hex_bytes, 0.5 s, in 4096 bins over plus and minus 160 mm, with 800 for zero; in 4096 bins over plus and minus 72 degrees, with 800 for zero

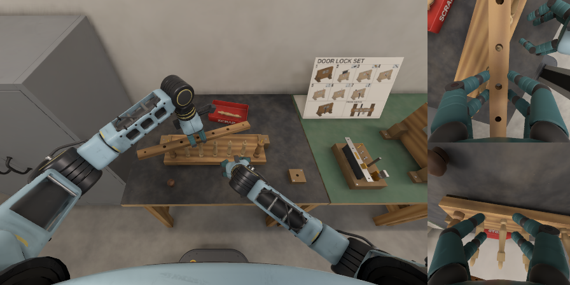R 85 642 339, 0 77 63, -98 11 -14, 44, tips 19 -30 131, 19 30 131, -19 30 131, -19 -30 131. L -59 525 383, 16 99 4, 37 -2 -93, 23, tips 19 20 131, 19 -20 130, -19 -20 130, -19 19 131. Base. Head 0 55. Camera 733, 0 82 57, 100 0 0

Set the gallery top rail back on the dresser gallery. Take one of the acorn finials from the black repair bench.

91F61572472A96F4D29B5800800800800800800800800800800800800A4B7B69657BE82C99CEC9800800800800800800800800800800800800800800800800800
